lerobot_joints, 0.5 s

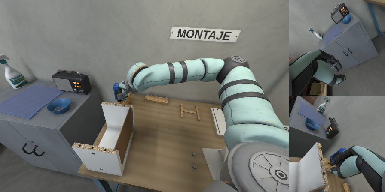R joints 87 72 -74 123 80 -80 98, 493 -170 252, 13 3 -99, 99 9 14, 1, tips 13 33 104, 20 48 105, 5 46 104. L joints 58 112 -76 67 -51 70 99, 372 658 247, -1 1 -100, -95 32 1, 16, tips 12 -25 105, 20 -54 105, 5 -54 105. Torso joints 321. Base. Head -30 35. Camera 97 -42 584, 68 -41 -61, -50 -87 3
{"right_j1.pos": 87.3, "right_j2.pos": 72.2, "right_j3.pos": -74.1, "right_j4.pos": 123.3, "right_j5.pos": 79.6, "right_j6.pos": -79.9, "right_j7.pos": 97.8, "right_grip.pos": 1, "right_thumb_x.pos": 13.0, "right_thumb_y.pos": 33.5, "right_thumb_z.pos": 103.9, "right_index_x.pos": 20.1, "right_index_y.pos": 47.6, "right_index_z.pos": 105.0, "right_middle_x.pos": 5.5, "right_middle_y.pos": 46.2, "right_middle_z.pos": 104.4, "left_j1.pos": 58.0, "left_j2.pos": 111.7, "left_j3.pos": -76.1, "left_j4.pos": 66.8, "left_j5.pos": -50.9, "left_j6.pos": 69.8, "left_j7.pos": 98.6, "left_grip.pos": 20, "left_thumb_x.pos": 12.4, "left_thumb_y.pos": -24.8, "left_thumb_z.pos": 104.8, "left_index_x.pos": 19.9, "left_index_y.pos": -53.6, "left_index_z.pos": 105.2, "left_middle_x.pos": 5.3, "left_middle_y.pos": -53.7, "left_middle_z.pos": 105.5, "t1.pos": 320.8, "forward.pos": 0.0, "left.pos": 0.0, "turn_left.pos": 0.0, "pan.pos": -29.9, "tilt.pos": 35.1}

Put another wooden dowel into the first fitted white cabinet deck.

{"right_j1.pos": 85.3, "right_j2.pos": 71.8, "right_j3.pos": -74.5, "right_j4.pos": 122.7, "right_j5.pos": 78.4, "right_j6.pos": -78.1, "right_j7.pos": 97.4, "right_grip.pos": 0, "right_thumb_x.pos": 13.1, "right_thumb_y.pos": 35.6, "right_thumb_z.pos": 103.6, "right_index_x.pos": 19.6, "right_index_y.pos": 46.0, "right_index_z.pos": 104.3, "right_middle_x.pos": 5.4, "right_middle_y.pos": 45.6, "right_middle_z.pos": 104.5, "left_j1.pos": 57.9, "left_j2.pos": 111.7, "left_j3.pos": -76.1, "left_j4.pos": 66.8, "left_j5.pos": -50.9, "left_j6.pos": 69.8, "left_j7.pos": 98.5, "left_grip.pos": 20, "left_thumb_x.pos": 12.6, "left_thumb_y.pos": -24.8, "left_thumb_z.pos": 104.8, "left_index_x.pos": 19.9, "left_index_y.pos": -54.1, "left_index_z.pos": 105.1, "left_middle_x.pos": 5.3, "left_middle_y.pos": -54.2, "left_middle_z.pos": 105.5, "t1.pos": 320.8, "forward.pos": 0.1, "left.pos": 0.0, "turn_left.pos": 0.0, "pan.pos": -29.8, "tilt.pos": 35.0}
